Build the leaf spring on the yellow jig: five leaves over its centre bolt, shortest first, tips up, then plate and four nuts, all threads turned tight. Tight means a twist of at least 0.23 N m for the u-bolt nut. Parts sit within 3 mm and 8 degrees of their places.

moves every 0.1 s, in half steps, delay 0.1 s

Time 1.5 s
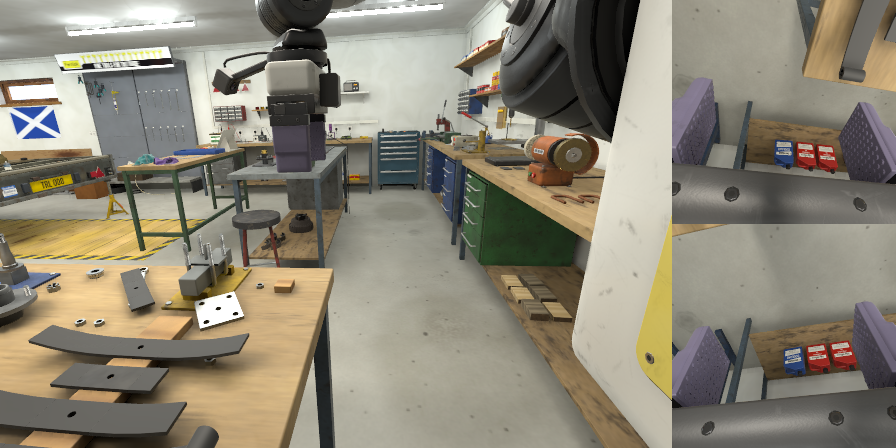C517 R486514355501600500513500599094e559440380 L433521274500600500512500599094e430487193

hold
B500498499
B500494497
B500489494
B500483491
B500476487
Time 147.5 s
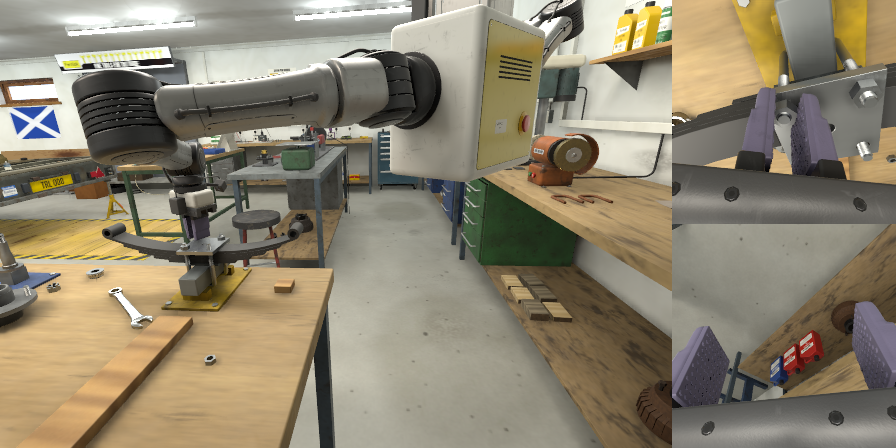C517 R592514554501600500573500569094e664440527 L412566438501600500578500438016e430499361

L500502502500616500500
L500502502500616500500
L500502500500616500500
L500502500500616500500e498492502
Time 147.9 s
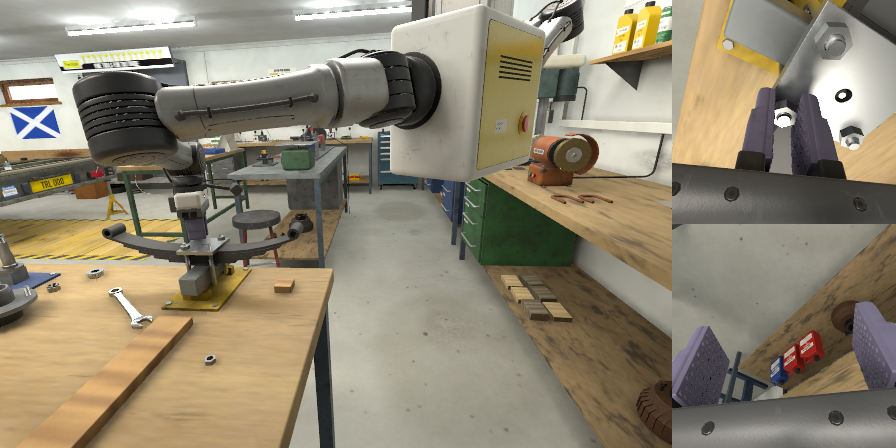C517 R593514554501600500573500569094e664440527 L412566438501600500508499400016e430499361

L500502500500616500500
L500502500500616500500
L500502500500616500500
L500502500500610500510
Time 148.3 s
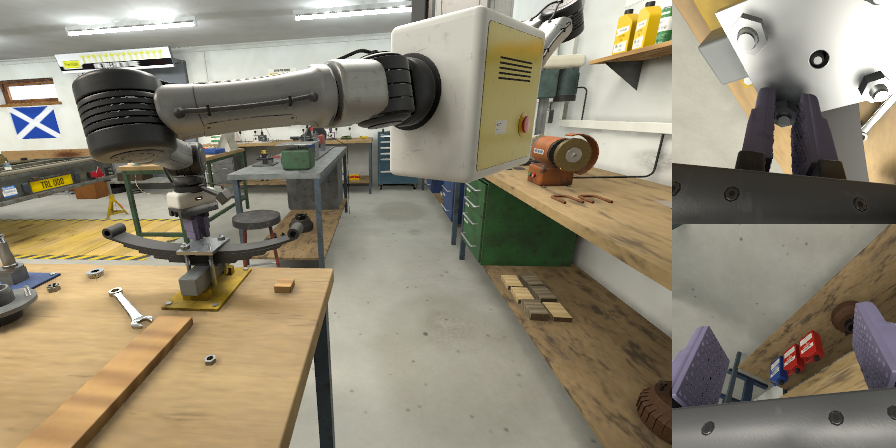C517 R593514554500600500573500569094e664440526 L412566438500600499432500426016e430498361

L500502500500572500509
hold
hold
L500500500500492500500
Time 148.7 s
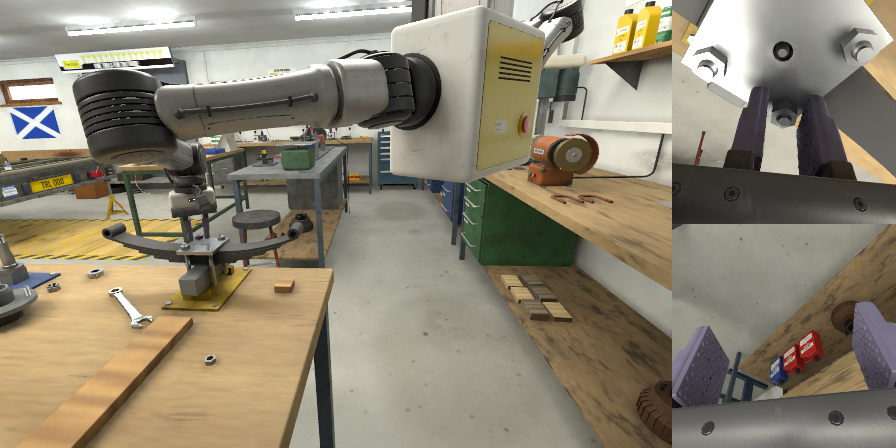C517 R593514554501600500573500569094e664440526 L412566438500600499408500460025e430498361

L500498500502456500500
L500498500502414500500
L500500500502390500500e500496500
L500500500500386500500
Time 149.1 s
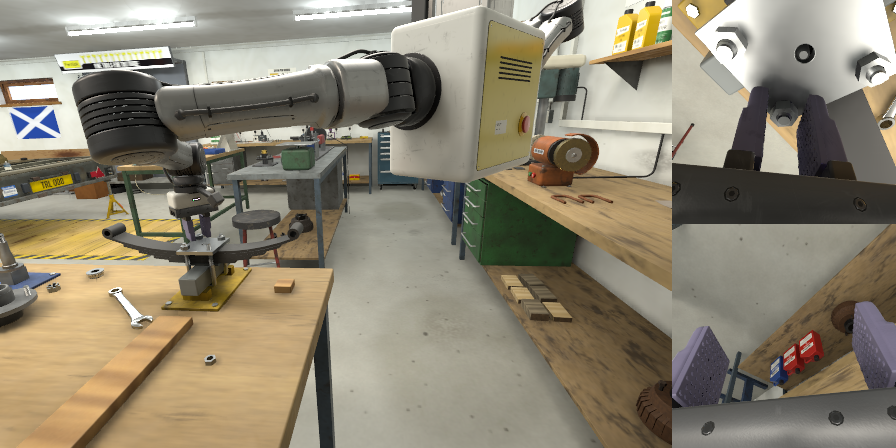C517 R593514554501600500573500569094e664440526 L412566438500600500431500428025e430499361

L498500502500386500500
L500500500500386500500
L500500500500386500500
L500500500500386500500
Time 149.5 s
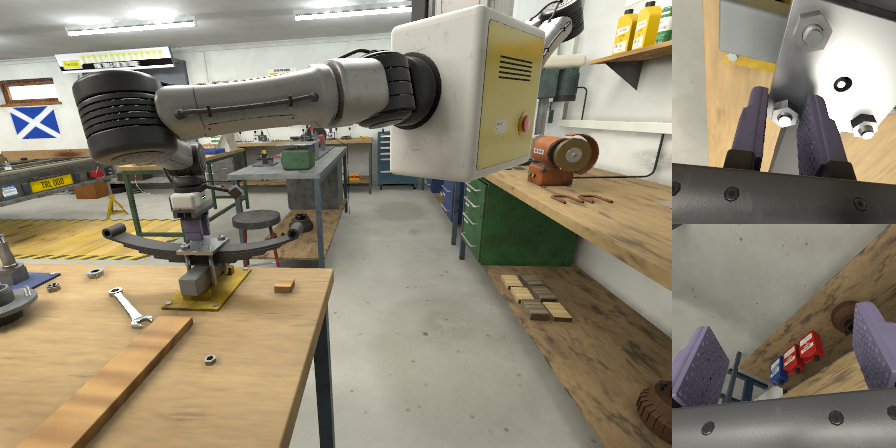C517 R593514554501600500573500569094e664440527 L412566438500600500504500400025e430499361

L500500500500386500500
L500500500500386500500e500498498
L500500500500386500500
L500500500500386500500
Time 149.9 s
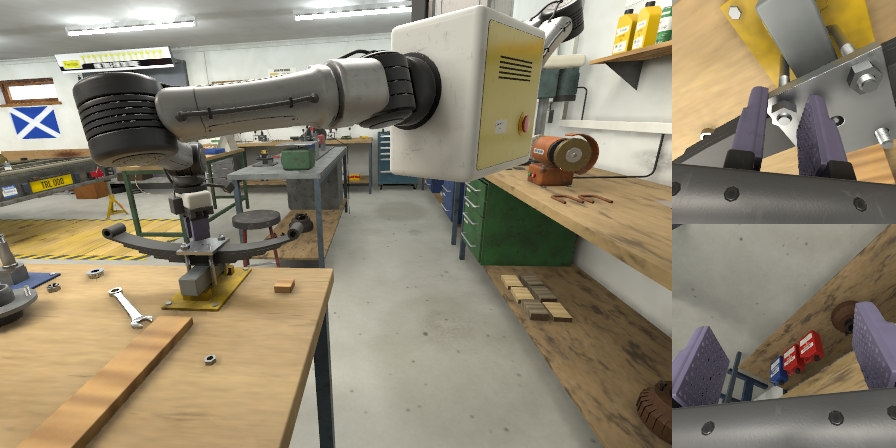C517 R593514554501600500573500569094e664440527 L412566438500600500575500433025e430499361

L500500500500386500500
L500500500500386500500
L500500500500386500500e500496498
L500500500500384500500
